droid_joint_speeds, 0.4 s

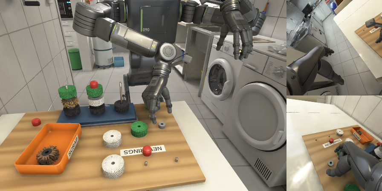R joints 94 19 -112 93 48 -83 147, 572 -87 70, 29 20 -94, 57 -82 0, 48, tips 15 4 124, 15 89 125, 6 44 74, -10 40 66, -22 39 59. L joints 82 47 -57 119 59 -99 60, 481 185 259, 0 0 -100, -100 0 0, 96, tips 15 12 123, 21 -106 124, 4 -106 125, -13 -107 122, -28 -104 102. Torso joints 252. Base. Camera 1025 -252 421, -85 18 -49, 20 98 1

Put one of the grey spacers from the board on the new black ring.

[-0.11, -0.05, -0.09, -0.10, -0.10, 0.10, 0.08, 0.74, -0.002, 0.029, 0.000, 0.000, -0.032, 0.000, 0.000, 0.000, 0.000, 0.000, 0.000, 0.000, 0.000, 0.000, 0.000, 0.01, 0.00, 0.01, 0.00, 0.01, -0.01, 0.00, 0.00, 0.000, 0.000, 0.000, 0.000, 0.000, 0.000, 0.000, 0.000, 0.000, 0.000, 0.000, 0.000, 0.000, 0.000, 0.000, -0.003, 0.000, 0.000, 0.000]
